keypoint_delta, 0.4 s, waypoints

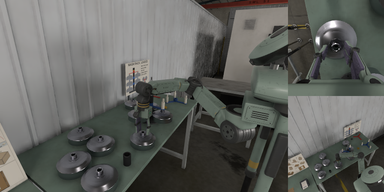R 5 484 784, 1 100 0, -86 0 52, 48. Base. Camera 568, 1 33 94, 100 -2 0

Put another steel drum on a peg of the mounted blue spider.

R500510500500499500500499500 B500500500
